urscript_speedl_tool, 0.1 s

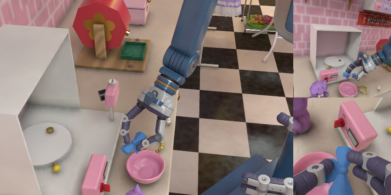R -26 644 604, -49 71 -51, -83 -21 51, 20, tips 0 -19 144, 12 14 144, -12 21 146. L 195 409 368, -82 6 57, 56 -8 82, 126, tips 0 75 145, 12 -74 147, -12 -74 147. Camera 1592, 0 64 77, 100 -1 0

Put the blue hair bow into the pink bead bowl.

speedl(in_tool([-0.031, -0.112, 0.055, 0.38, 0.11, -0.36]), a=5) # right
rq_move(245) # right
set_thumb([0.000, 0.000, 0.000]) # right
set_index([0.000, 0.000, 0.000]) # right
set_middle([0.000, 0.000, 0.000]) # right
speedl(in_tool([0.000, 0.000, 0.000, 0.00, 0.00, 0.00]), a=5) # left
rq_move(0) # left
set_thumb([0.000, 0.000, 0.000]) # left
set_index([0.000, 0.000, 0.000]) # left
set_middle([0.000, 0.000, 0.000]) # left
